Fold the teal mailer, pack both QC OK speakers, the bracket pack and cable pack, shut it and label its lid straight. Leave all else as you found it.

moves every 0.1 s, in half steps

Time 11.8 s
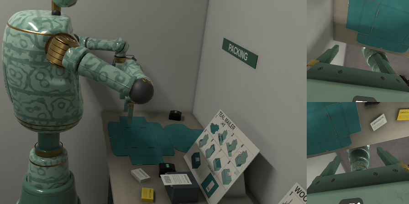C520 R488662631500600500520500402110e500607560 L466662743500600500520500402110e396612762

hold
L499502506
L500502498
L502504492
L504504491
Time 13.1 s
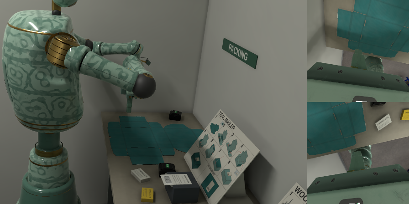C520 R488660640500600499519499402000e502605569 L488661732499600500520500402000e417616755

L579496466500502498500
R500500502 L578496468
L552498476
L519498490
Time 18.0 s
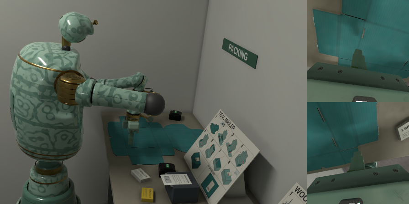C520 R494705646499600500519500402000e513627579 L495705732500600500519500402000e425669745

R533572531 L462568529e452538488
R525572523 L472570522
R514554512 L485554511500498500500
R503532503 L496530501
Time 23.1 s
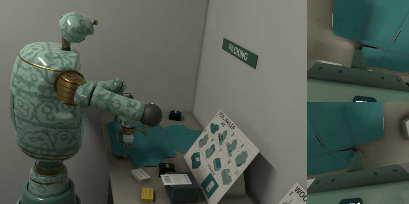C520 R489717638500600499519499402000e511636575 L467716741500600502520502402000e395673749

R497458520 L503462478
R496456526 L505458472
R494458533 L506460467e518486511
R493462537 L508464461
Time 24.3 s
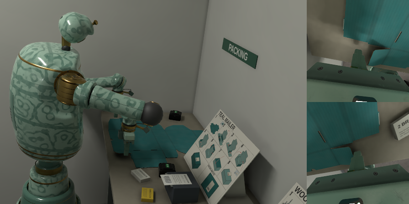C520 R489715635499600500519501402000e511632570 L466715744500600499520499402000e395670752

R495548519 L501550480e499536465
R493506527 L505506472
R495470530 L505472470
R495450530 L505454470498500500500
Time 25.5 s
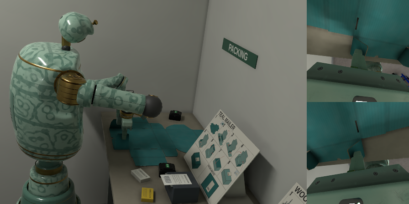C520 R484706664497599513519514403000e511632590 L472706715503599487520486403000e406672749

R490532547 L508532451
R492538539 L506540458
R493540529 L504540470
R496536517 L503536480
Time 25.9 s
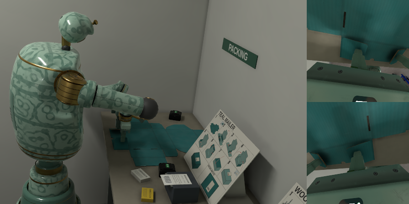C520 R482714672497599513519514403000e508638598 L474714707503599486520486403000e407678742

R498528510 L501528490
R499520504 L499520496e492516482
R498510501 L500510498
hold
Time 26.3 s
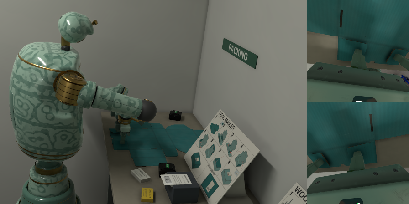C520 R482717673497599514519514403000e507641600 L474717706503599487520486403000e406681738

hold
R516464502 L517464504
R538426504498500500500 L538426514502500500500
R569426497486498497500 L559426536514498503500
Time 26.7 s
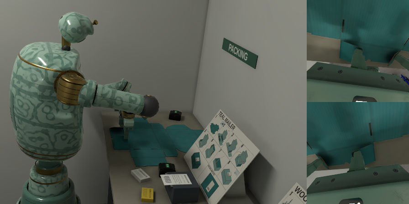C520 R488708673498599512520512403000e508636599 L479707708503599489520488403000e413677742

R585454482476498496500 L567454554521498505500
R582482455482498498500 L554480580517498504500e544458522
R568502427490500498500 L531500597510500501500
R554512409 L513512604504500499500
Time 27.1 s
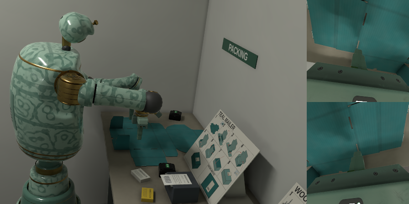C520 R504705662500600500521500402000e511629594 L489705726500600499521499402000e423668747

R546516402 L502516606
R544520402 L499518609e478504507
R544520402 L499520609e485504502
R544518402 L497520609e491500502
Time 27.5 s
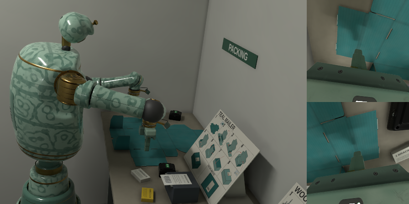C520 R514709640500600501520501402000e512630573 L490709750500600499521499402000e419668749

R543520404 L498520607
R542530409 L499530601
R535538420 L500538589
R521542450 L498544555
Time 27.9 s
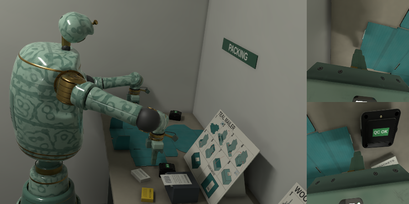C520 R523716622500600500520500402000e509633557 L490715770499600499521499402000e420666750

R506540485 L497542518
R499524506 L499526498
R497508512 L501508490
R496506517 L504504484
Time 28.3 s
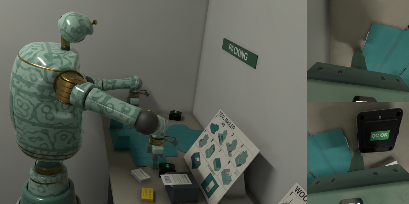C520 R523720622500600499520499402000e508636557 L490720769500600500521500402000e421668748

R495506521 L506504485
R495506519
L501504496
hold
hold
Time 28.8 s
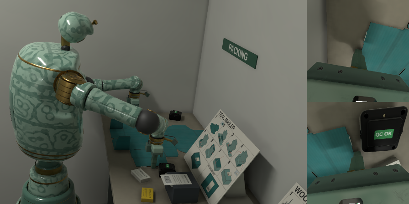C520 R522720623500600499520499402000e508636558 L490720768500600500521500402000e421668748

R497498512 L501496496
R498490514 L501488496
R499478512 L501476494
R495466513 L503468488
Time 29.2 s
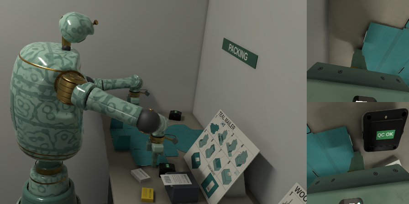C520 R523718624500600499520499402000e509635559 L490717768500600501521501402000e420668749

R494458517 L504460483
R494456525 L506458477
R491454535 L508458469
R489456543 L510460459
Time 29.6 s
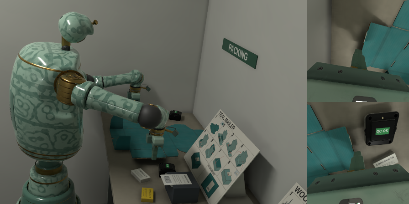C520 R522709627500600499520499402000e510630560 L491708765500600501521502402000e421665750

R487462550 L512466452
R487472552 L513474450
R490484539 L509486463
R497494514 L505494489e503504497
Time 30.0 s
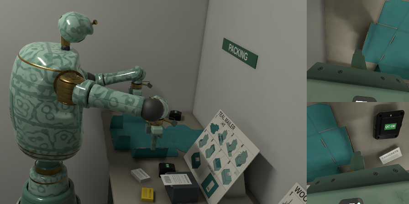C520 R520702635500600499520499402000e512626566 L493701757500600501521501402000e422663751

R503486478 L496486524e499496504
R513474458 L497476543
R536486487 L529484526
R560510532 L567508496
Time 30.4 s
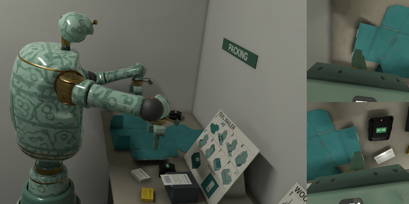C520 R524699631500600500520500402000e511625562 L495698762500600500521500402000e425661751

R574522556 L589524481
R576524559 L592526478
R569530555 L585530476
R562538549 L576540476
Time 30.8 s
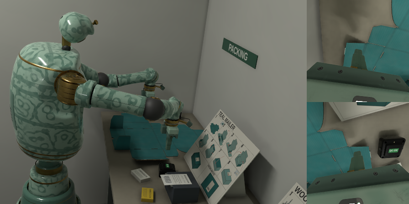C520 R540704643499600500520500402000e512630578 L513704758499600499521499402000e444657741

R544562538 L556560481
R525576525 L534574488
R510564511 L514564493
R501538504 L503540497
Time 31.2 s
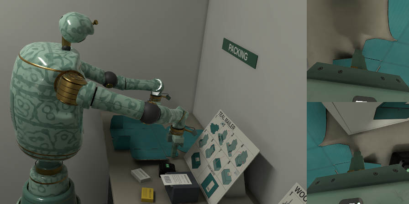C520 R546718649498600500520500402000e509640590 L522718755499600499521500402000e454652732

R499518506 L501518494
R495506513 L502506490
R495506519 L504506484
R495506521502498500500 L504506483
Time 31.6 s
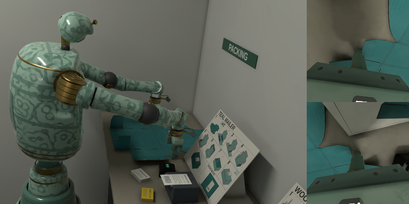C520 R546719650500600499520499402000e508641593 L522719754500600501521501402000e454653731

R494506515
hold
L502506492
hold
L502504492
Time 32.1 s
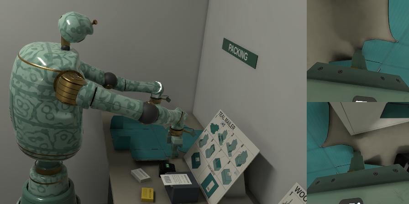C520 R546719650500600499521499402000e508641593 L522719753500600501521501402000e454653731

R495500511 L502498492
R495492511 L502492492
R495480513 L502478492
R494466515 L503466486
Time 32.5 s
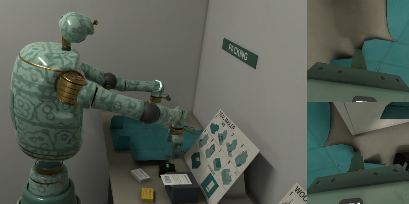C520 R546717651500600499521499402000e509640593 L522716753500600501521501402000e453654732

R493458519 L503460480
R492456525 L506458475
R490458532 L508460467
R488460540 L510464461
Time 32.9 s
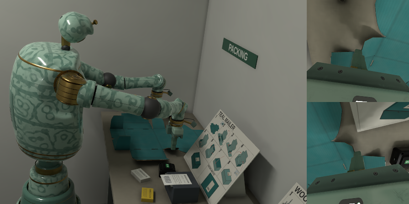C520 R545708655500600499521499402000e510635594 L523707749500600502521502402000e452654732

R489468543 L511472457
R491476537 L509478463
R498484501 L503484497
R506486458 L490486541
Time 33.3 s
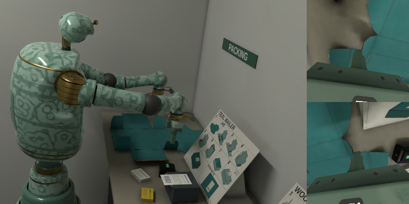C520 R544703657500600500521500402000e510633596 L524702747500600500521500402000e453655732

R503514433 L476514562498500500500
R496554433e505520439 L468554560
R495582462e496536476 L479582534
R494582499 L496582501
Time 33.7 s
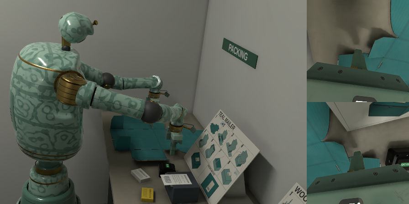C520 R544715647500600500521500402000e511636585 L520715756500600499521499402000e450655735

R493548519 L503548478
R493506529 L505504470
R495468530 L505468470
R493450529502500500500 L505452472
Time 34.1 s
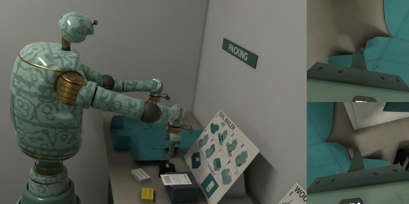C520 R543715653500600500521500402000e509639591 L521714750500600500521500402000e450658733

R491446535508500502500 L507448465492500498500
R491450545514500502500 L510452453484500496500
R488460557518502503500 L510460443482500497500
R486472564517500504500 L512470437482500497500
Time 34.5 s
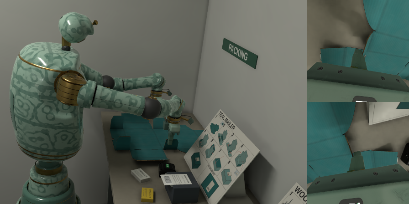C520 R541705664498599511520511403000e510635593 L523705740502599490521489403000e451658732

R486486563512500501500 L514484436
R487498561505500495500 L514500437496500499500
R487510559501500494500 L511512439
R488520555501500494500 L510522445
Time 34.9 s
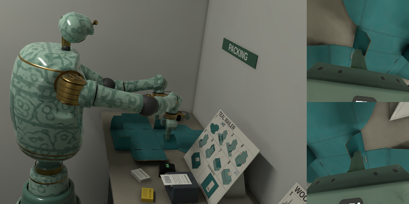C520 R538706676500599514521514403000e507636603 L526706727503599486521486403000e452660727

R490532549501500494500 L508532452
R490540539501500494500 L506540460
R493540527 L505540470
R495536519 L503536480
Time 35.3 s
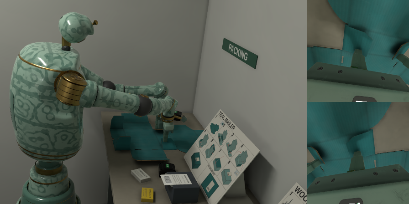C520 R536714684502599515521514403000e501641613 L528714719503599486520486403000e453663722

R497528512 L501528488
R499520504 L500520494
R500510500 L498510500
hold
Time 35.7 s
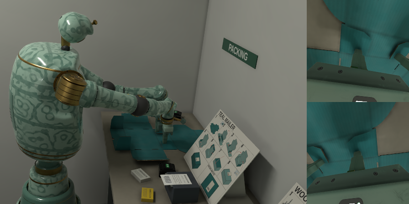C520 R536717685503599515521514403000e498643617 L528717718504599486520486403000e453663721

hold
R507476487491500504500 L502472509507500504500
R514442479483500508500 L504438517515500506500
R511412482480500505500 L504410516517500504500e514470512
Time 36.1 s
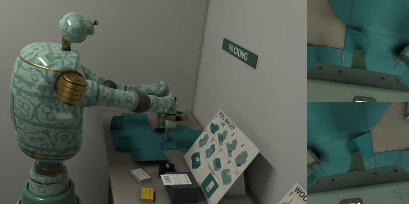C520 R538709683499600507521507402000e499640619 L528708720501600493521493402000e455661721

R497408489482500499500e508444510 L499408506516502502540e515470508
R466438489e528458470 L501440494512512501540
R436480484496500501500e536480441 L507480481506524500540
R419504479 L509498473503532497521
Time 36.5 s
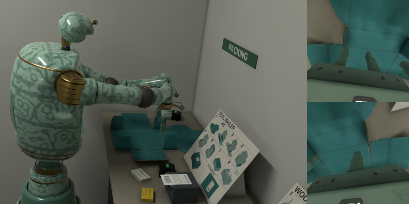C520 R529699680500600501521501402000e503631614 L529698718501600501509501400060e457657721

R410508481 L509500473503536497500
R403512484 L507500473503538497500
R402514481 L509500473503538497500
R402514481 L509500471503538497500
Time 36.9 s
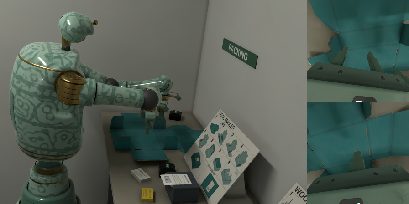C520 R509702676501600501521500402000e507631605 L531699712504600502481503402060e458658719

R403514484 L509500471503538497500
R404516482 L509500473503538495500
R403514484 L509500473503538495500
R405514484 L509502471503536497500
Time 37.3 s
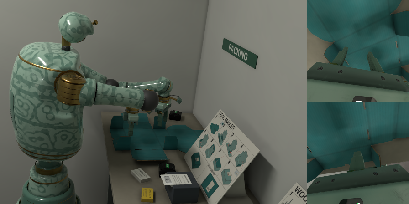C520 R489705673501600501521501402000e508631604 L533699706508600504453507412060e458658717

R405514484500500502500 L509502471503536497500
R405516482 L509500473503538497500
R405514482498500501540 L509502473503538497500
R429510488500500502540 L508504475503538497500
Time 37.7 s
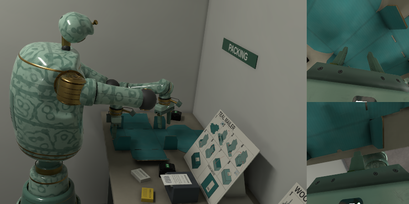C520 R469709669500600500521500402012e506632609 L536700700511599503431510429060e460658714

R468504494500500502540 L506508477503536497540
R494500499500500502540 L508514477503536497540
R500500500500500500540 L509522473505538497532
R500500500500500500529 L507530473505538497500
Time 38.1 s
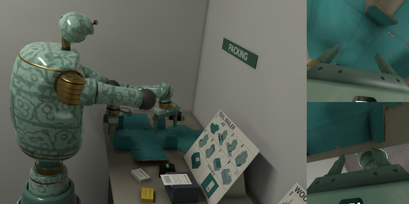C520 R467709669500600500521500402094e505633610 L537704695514599503414514451110e460658712

L504538474505536497500
L503546478505536495500
L503548480507536496500
L502544484505526497500
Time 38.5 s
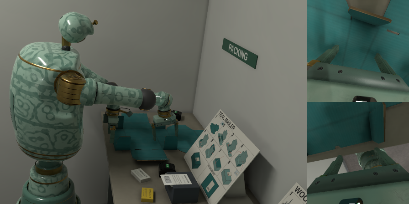C520 R467709669500600500521500402096e505633610 L538714690517599504404517476110e459660709

L500538492502512499500
L499526498
hold
hold
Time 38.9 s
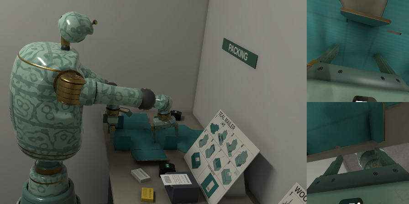C520 R467709669500600500521500402096e505633610 L539716690516599504404516479109e460660707

hold
R502498500
R510500502
R519504505
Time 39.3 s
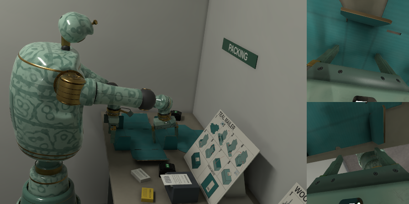C520 R468709669500600500521500402096e505633610 L539716690516599503403516479109e460660707

R519502505
R517498504
R516488504
R518478503
